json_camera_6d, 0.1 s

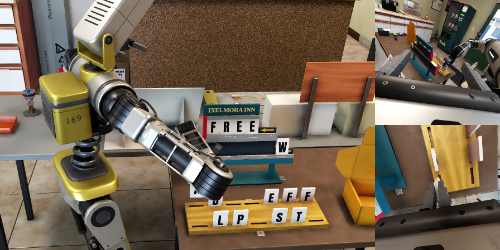R 45 196 1445, 23 84 50, 10 49 -87, 6. L -204 -278 1632, 79 39 -48, -60 31 -74, 110. Base. Camera 1804, 4 -87 -50
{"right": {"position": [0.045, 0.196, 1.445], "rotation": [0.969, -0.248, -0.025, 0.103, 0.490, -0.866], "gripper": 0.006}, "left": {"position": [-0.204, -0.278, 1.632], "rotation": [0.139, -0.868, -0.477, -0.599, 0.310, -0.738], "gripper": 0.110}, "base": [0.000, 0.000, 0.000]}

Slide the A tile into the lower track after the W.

{"right": {"position": [0.056, 0.153, 1.436], "rotation": [0.972, -0.233, -0.009, 0.100, 0.452, -0.886], "gripper": 0.000}, "left": {"position": [-0.204, -0.278, 1.632], "rotation": [0.140, -0.868, -0.477, -0.599, 0.309, -0.738], "gripper": 0.110}, "base": [0.000, 0.000, 0.000]}
